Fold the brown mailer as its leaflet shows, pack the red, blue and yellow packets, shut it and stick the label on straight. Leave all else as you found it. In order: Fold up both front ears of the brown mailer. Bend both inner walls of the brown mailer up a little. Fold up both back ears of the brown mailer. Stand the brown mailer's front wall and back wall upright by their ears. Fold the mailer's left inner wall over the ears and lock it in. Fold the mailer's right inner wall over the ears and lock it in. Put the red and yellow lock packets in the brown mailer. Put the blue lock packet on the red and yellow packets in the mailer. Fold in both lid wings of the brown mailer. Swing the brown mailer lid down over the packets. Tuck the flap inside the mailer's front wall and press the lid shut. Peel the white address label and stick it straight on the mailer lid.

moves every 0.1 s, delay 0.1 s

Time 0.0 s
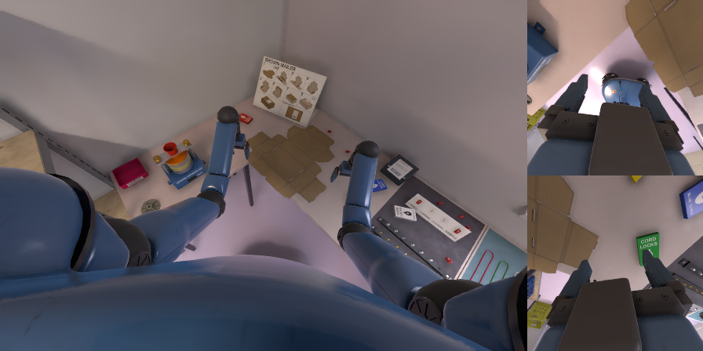C559 R594688354500600500599500483094e569640279 L469672380500600500599500483094e457636305

hold
B501502498
B505508492
B510516484
B515524475
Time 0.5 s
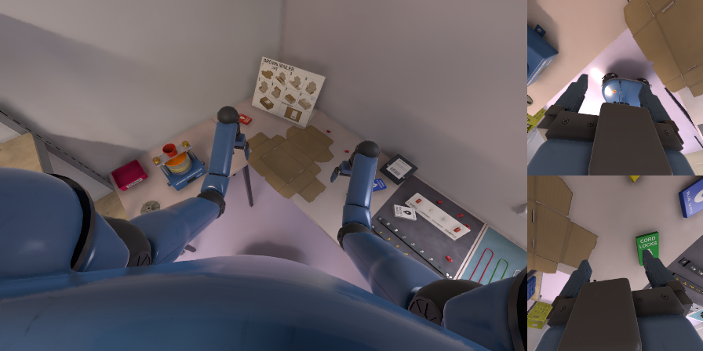C559 R594688355500600500599500483094e569640280 L468672381500600500599500483094e456637305

B520531468
R498500502 B524537462
B528542456
B531546451
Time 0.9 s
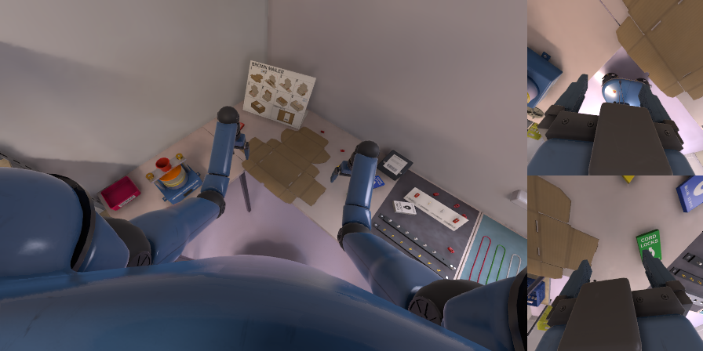C559 R594688354500600500599500483094e570640279 L469672381500600500599500483094e458637303

B533549447
B535551445
B536552444
B536552443
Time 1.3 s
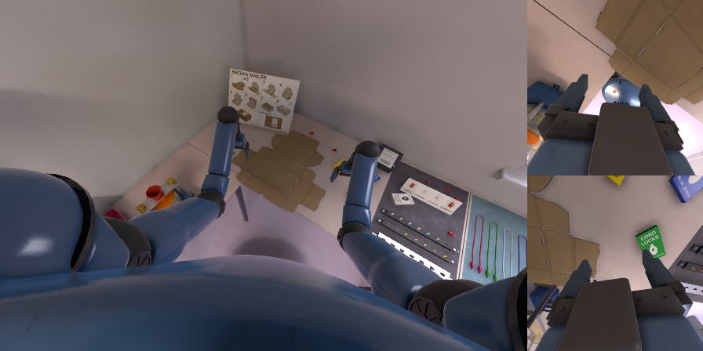C559 R594688354500600500599500483094e571640279 L469672381500600500599500483094e458636302

B536552444
B534550447
B531546451
L501499499 B528542454
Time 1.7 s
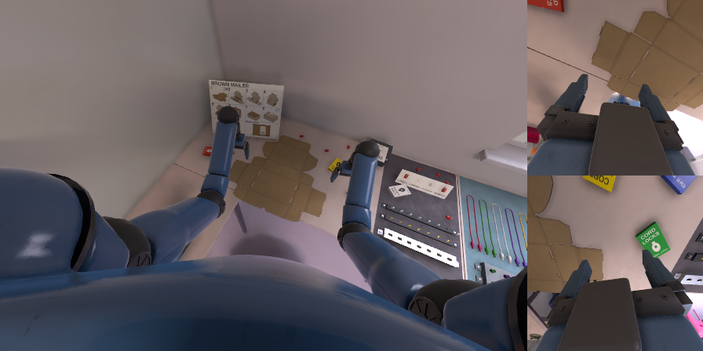C559 R595688354500600500599500483094e571640278 L469672380500600500599500483094e458636302

B525538460
B521532466
B516525473
B511517481
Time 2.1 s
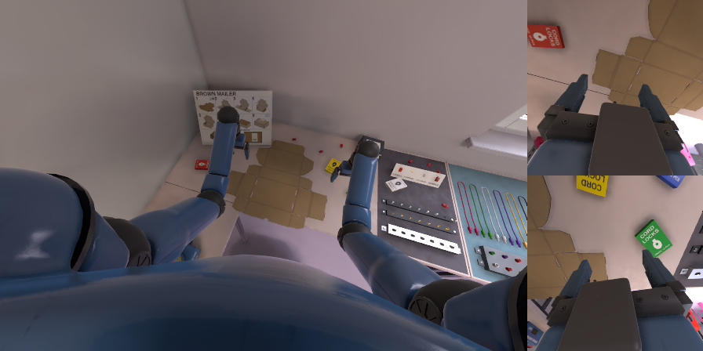C559 R595688354500600500599500483094e570640278 L469672380500600500599500483094e458636303

B506510490
hold
hold
hold
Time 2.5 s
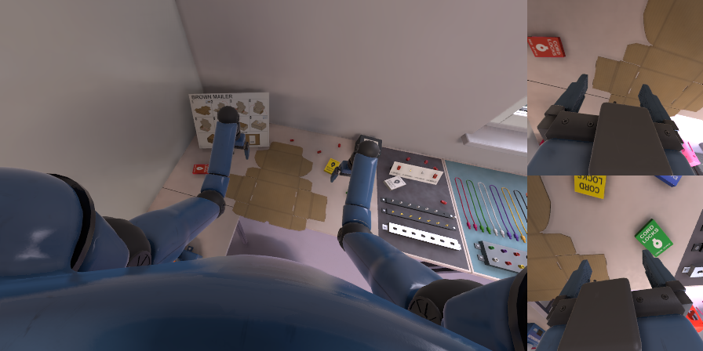C559 R595688354500600500599500483094e569640279 L469672380500600500599500483094e457636305

hold
hold
hold
hold
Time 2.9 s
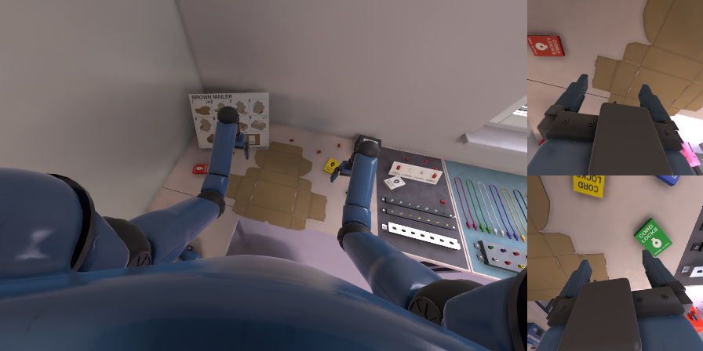C559 R594688354500600500599500483094e569640279 L469672380500600500599500483094e457636305

hold
hold
R489504490500501501460 L500508489500501499460
R477510479500501501460 L498518477500501499460
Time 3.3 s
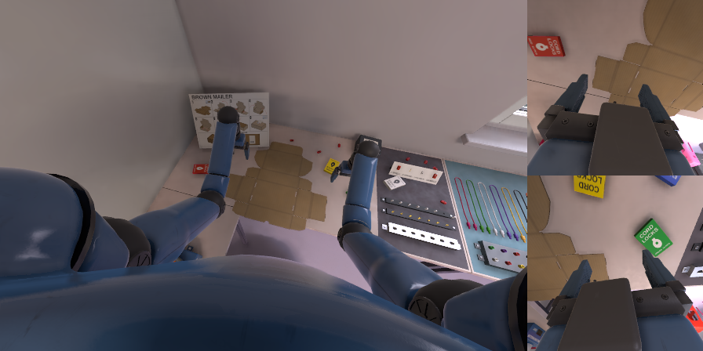C559 R594688354500600500598500483094e569640279 L469672380500600500599500483094e457637305

R466515469501502502460 L497527466500502498460
R459516462501503503460 L497531458499503497500
R457518459501503503468 L497534454499503497460
R456519459500502503500 L497535454500502497467
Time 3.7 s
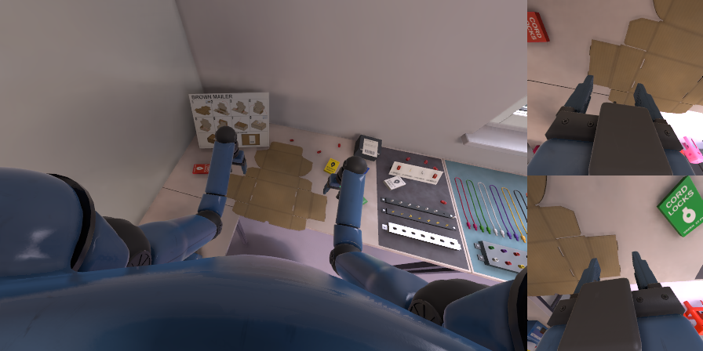C559 R578695340497600501598504479054e562647265 L468685364504600499598496479068e455644291

R456520460500502503500 L497537454499502497500
R457520461500503503500 L497536455499503497500
R458519461501503503500 L498535458499503497500
R460519464501502503500 L498533462500502498500
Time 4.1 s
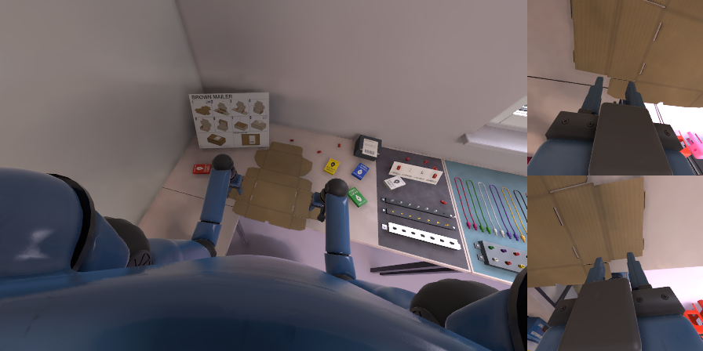C559 R559704322493600502597507475042e556651244 L467701344508600498597492476043e451650269

R470521474 L499530474500502499500
R481524485500501502500 L501527485500501499500
R490521494 L502521495
R496515499 L502514499
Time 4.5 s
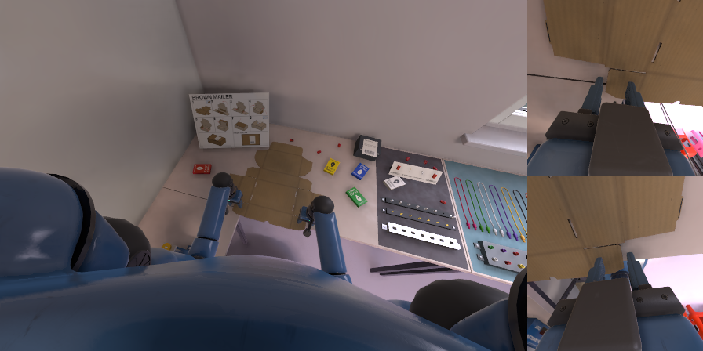C559 R547713313490599503596510474042e556651232 L467714335510599498596490474043e449651258

R499507500 L501507500
R500503500 L501503500
hold
L501503500499500499500
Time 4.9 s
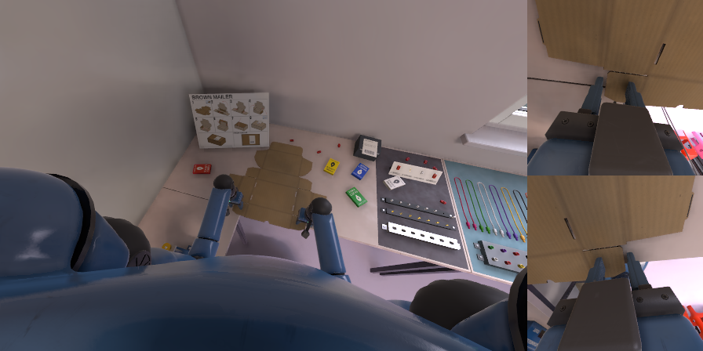C559 R547716313490599503596510474042e556651232 L467716335509600498596491474043e449651258

R499503501
R496501501 L504501498
R494500502 L507500497
R493500503 L507500497
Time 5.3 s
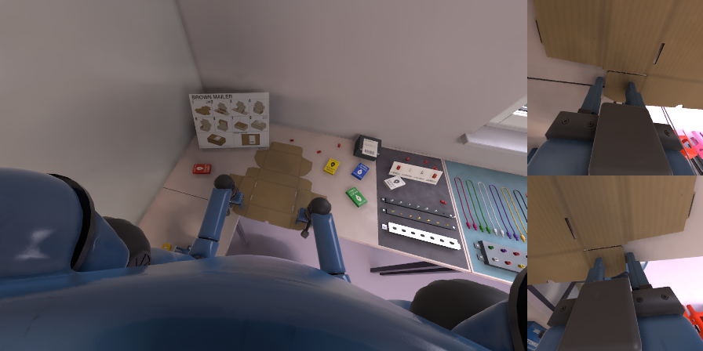C559 R546715312491600503596510474042e556651231 L468715334509600498596490474043e449651257

R494499503 L505499499
R495497502501500504500 L504497499499500496500
R496493503502500507500 L504493499498500493500
R495487503503499509500 L506487498498500491500
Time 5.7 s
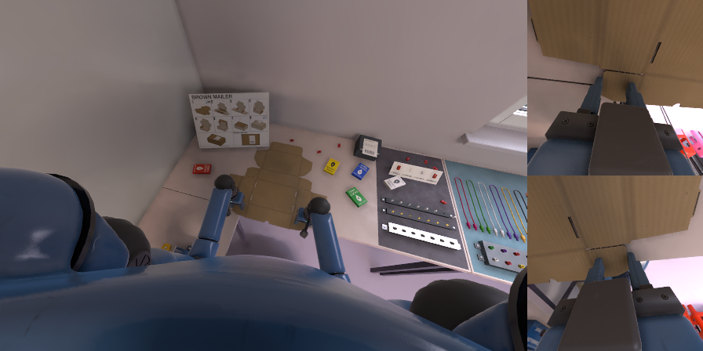C559 R545715312489599503596511473044e556651231 L468715334511599497596488474044e449651256

R493481503503499508500 L507483498498500492500
R490480503502500506500 L510481497498500494500
R489483503 L512483497
R496495502 L505495499
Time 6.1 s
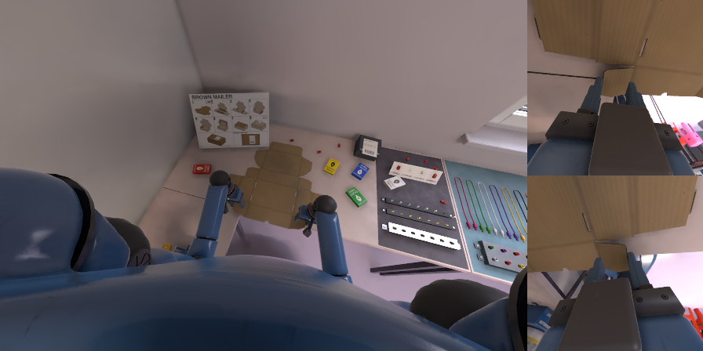C559 R544707313482598505595519474044e555651230 L470707334518598496595481475044e449651257

R505508499 L495509501
R511515498 L489515503
R512515497 L488515503
R507514498 L493513502
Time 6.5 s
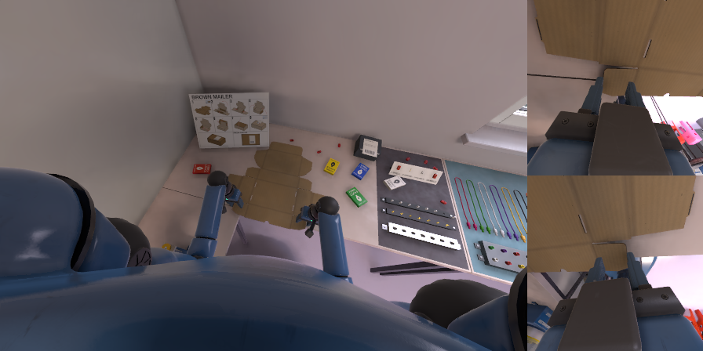C559 R546710312480598505594521474042e555650229 L467710334520598495594479475043e449651257

R500511500 L500511499
R492506502 L508507498
R488501503 L513501497
R489492503 L512491497
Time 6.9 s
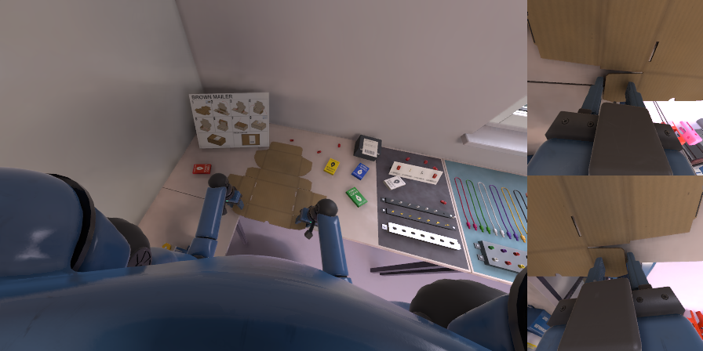C559 R545714313480598506594521474042e555650230 L469714334520598495594479475043e449651258

R488483503 L512484496
R485480504 L515482495
R481482505 L518483494
R478482507501500505500 L521483495499500495500
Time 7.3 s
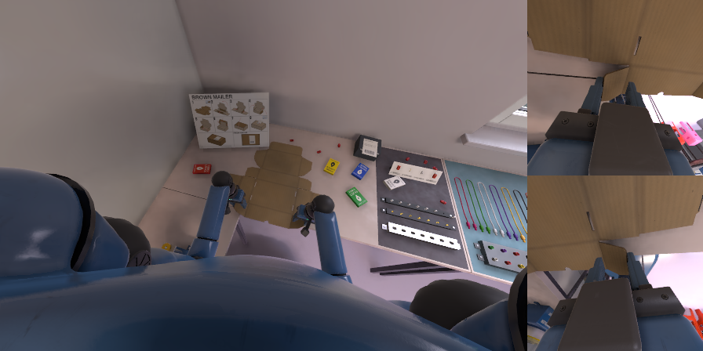C559 R541707314481598506595520474042e556651231 L473707333519598495595480475043e449651257

R474481508502500508500 L525482494498500492500
R472485508503500511500 L528485492497500489500
R471492508503500513500 L530491492497500487500
R472501507504500514500 L529500492496500486500
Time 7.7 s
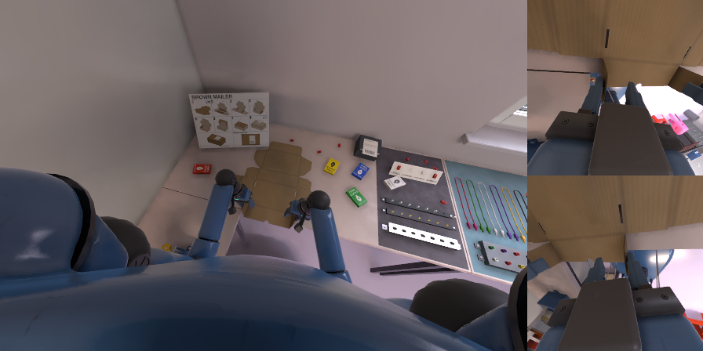C559 R529701317469595509591532475042e556651232 L484701329531595492591468475043e449651256

R474508507504500514500 L526508493496500486500
R477516506503500511500 L522516495497500489500
R482521505502500506500 L518521495498500494500
R489519502501500503500 L511519497
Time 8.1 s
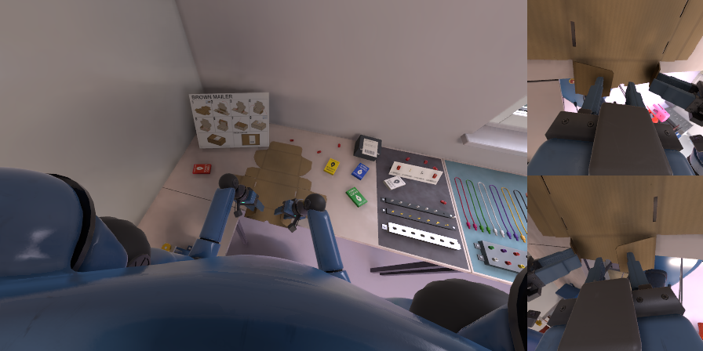C559 R519706320453587513584549477042e556651233 L495706327547587487584451477043e449651256

R495513501 L505513498500500499500
R498507500 L502507499
hold
hold
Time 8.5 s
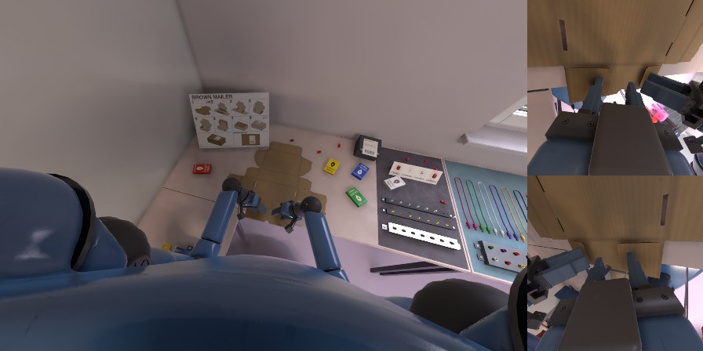C559 R517710321452587514584550477042e556651234 L497710326548587487584450477043e449651257

R504490500 L495490502
R510479499499499499500 L489479504500500500500
R516477498498500495500 L483477506502500505500
R521482495497500490500 L479482505503500510500
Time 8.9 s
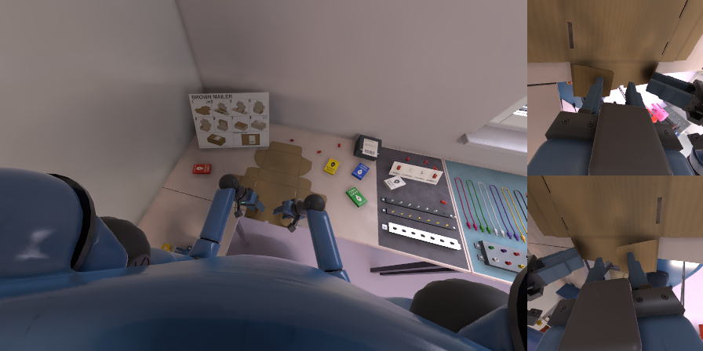C559 R519704320453587512585548478042e556651233 L494704327547587488584451477042e449651256

R525489493497500487500 L475489506503500513500
R526495496497500487500 L475496509503500513500
R521499510497500489500 L486499520503500511500
R518502525497500491500 L496501531502500509500
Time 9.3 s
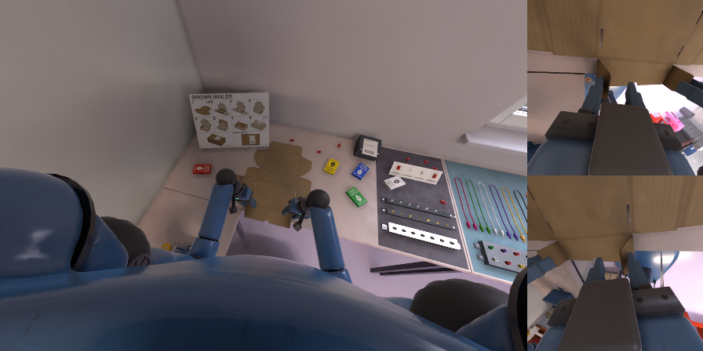C559 R530700319470595508592532476042e556651234 L484701331531595492592468475043e449651257

R529505532497500492500 L491505542502500509500
R544507530498500491500 L478508547502500509500
R554509518498500492500 L463509542502500507500
R559511507499500494500 L451510535502500505500
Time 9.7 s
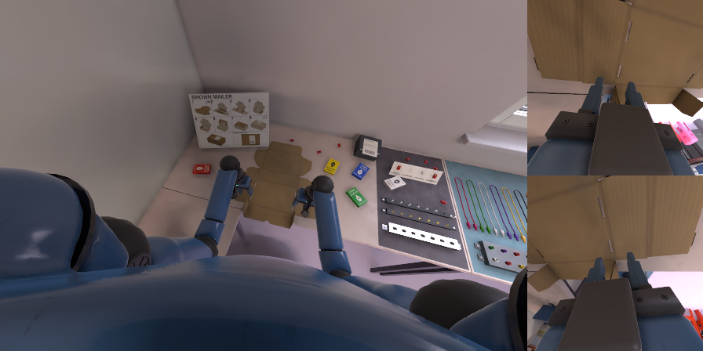C559 R545703331482598505595519475042e555650246 L477703349518598495595481474043e452650271

R560511501499500495500 L448510530502500505500
R556512500499500496500 L451511528502500504500
R542516501500500496500 L464516521501500503500
R527520501500500497500 L478520514501500503500
